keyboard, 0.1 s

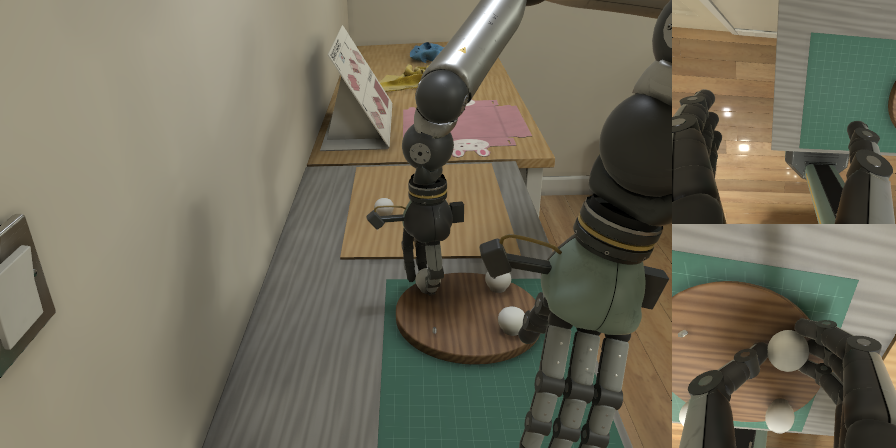R 114 569 898, 0 100 0, -12 0 99, 36, tips 0 -24 144, 23 19 145, 0 30 147, -23 20 145. L 160 396 442, -26 97 4, 11 -1 99, 126, tips 0 76 145, 23 -74 147, 0 -74 147, -23 -74 147. Base. Camera 617, -3 45 89, 100 7 0

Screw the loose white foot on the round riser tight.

R> a1 w1 e13 x15 thumb 0 -1 1
